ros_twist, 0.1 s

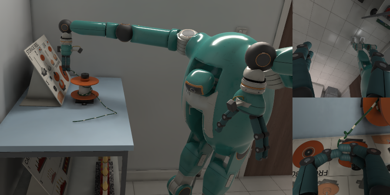R 500 -631 113, 0 -1 -100, 41 91 -1, 0, tips 0 -7 129, 12 2 130, -12 2 130. L 314 364 192, 1 0 -100, 0 -100 0, 126, tips 0 75 145, 12 -74 147, -12 -74 147. Base. Camera 897 756 554, -52 -77 -37, -85 52 9

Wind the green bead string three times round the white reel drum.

right_twist: {linear: {x: -0.003, y: -0.024, z: 0.012}, angular: {x: 0.00, y: 0.00, z: 0.00}}
right_gripper: {position: 0.000}
right_thumb: {thumb_x: 0.000, thumb_y: 0.000, thumb_z: 0.000}
right_index: {index_x: 0.000, index_y: 0.000, index_z: 0.000}
right_middle: {middle_x: 0.000, middle_y: 0.000, middle_z: 0.000}
left_twist: {linear: {x: 0.000, y: 0.000, z: 0.000}, angular: {x: 0.00, y: 0.00, z: 0.00}}
left_gripper: {position: 0.126}
left_thumb: {thumb_x: 0.000, thumb_y: 0.000, thumb_z: 0.000}
left_index: {index_x: 0.000, index_y: 0.000, index_z: 0.000}
left_middle: {middle_x: 0.000, middle_y: 0.000, middle_z: 0.000}
cmd_vel: {linear: {x: 0.000, y: 0.000}, angular: {z: 0.00}}
